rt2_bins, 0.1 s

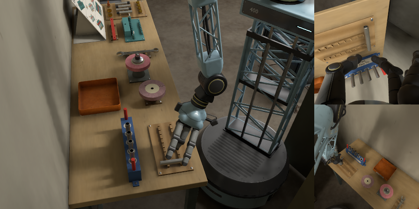R 676 -20 962, 49 -14 -86, 72 61 32, 26, tips 0 -25 176, 30 124 157, 0 24 178, -30 125 157. Camera 1247 427 1884, -51 -48 -71, -68 73 -1

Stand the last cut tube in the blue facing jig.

0 124 138 122 114 125 135 212 128 128 128 128 128 128 128 128 128 128 128 128
